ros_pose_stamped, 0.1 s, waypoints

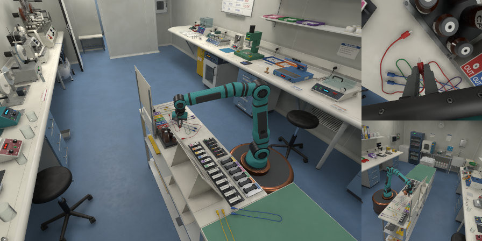R 711 -215 89, -4 -9 -100, 91 -41 0, 10. Camera 1104 882 981, -28 -76 -59, -94 35 -1
pose: {position: {x: 0.7109, y: -0.2149, z: 0.0890}, orientation: {x: 0.840, y: 0.540, z: -0.040, w: 0.026}}
gripper: {position: 0.0104}

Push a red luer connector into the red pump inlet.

pose: {position: {x: 0.7136, y: -0.2205, z: 0.0947}, orientation: {x: 0.769, y: 0.634, z: -0.064, w: 0.054}}
gripper: {position: 0.0004}
